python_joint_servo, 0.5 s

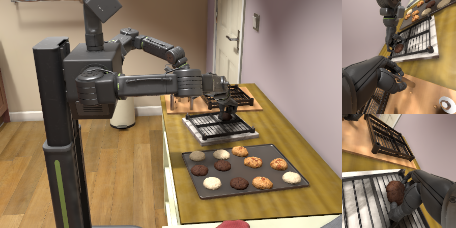R joints 94 2 -112 72 83 -36 28, 564 134 889, 0 0 -100, 63 78 0, 34, tips 13 8 93, 13 73 94, 5 37 55, -8 34 50, -18 34 45. L joints 117 85 -125 130 77 -47 15, 425 272 940, 0 0 -100, -84 55 0, 17, tips 13 -25 104, 20 -53 105, 6 -54 105, -8 -34 55, -18 -33 50. Torso joints 690. Camera 319 -1362 1551, 0 92 -39, 100 -1 -1
right.servo_j([1.632, 0.040, -1.950, 1.264, 1.449, -0.628, 0.481])
right.gripper.move(0.034)
right.move_thumb(0.013, 0.008, 0.093)
right.move_index(0.013, 0.073, 0.094)
right.move_middle(0.005, 0.037, 0.055)
right.move_ring(-0.008, 0.034, 0.050)
right.move_little(-0.018, 0.034, 0.045)
left.servo_j([2.041, 1.487, -2.179, 2.269, 1.347, -0.813, 0.266])
left.gripper.move(0.017)
left.move_thumb(0.013, -0.025, 0.104)
left.move_index(0.020, -0.053, 0.105)
left.move_middle(0.006, -0.054, 0.105)
left.move_ring(-0.008, -0.034, 0.055)
left.move_little(-0.018, -0.033, 0.050)
torso.move(0.690)

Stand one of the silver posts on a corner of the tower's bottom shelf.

right.servo_j([1.703, 0.084, -1.926, 1.330, 1.490, -0.673, 0.485])
right.gripper.move(0.043)
right.move_thumb(0.013, 0.002, 0.099)
right.move_index(0.013, 0.077, 0.100)
right.move_middle(0.005, 0.037, 0.060)
right.move_ring(-0.008, 0.034, 0.051)
right.move_little(-0.018, 0.033, 0.048)
left.servo_j([2.067, 1.392, -2.129, 2.208, 1.426, -0.842, 0.281])
left.gripper.move(0.000)
left.move_thumb(0.014, -0.038, 0.101)
left.move_index(0.019, -0.046, 0.104)
left.move_middle(0.005, -0.048, 0.103)
left.move_ring(-0.008, -0.034, 0.052)
left.move_little(-0.017, -0.033, 0.048)
